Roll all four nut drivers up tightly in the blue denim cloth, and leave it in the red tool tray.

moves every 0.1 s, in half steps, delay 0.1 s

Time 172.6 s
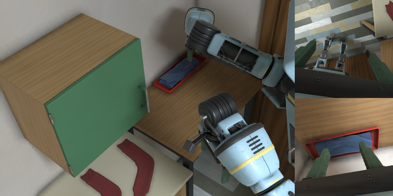C543 R529770602488599511435500424061e530688524 L525715407500600501467500595110e567693351

done
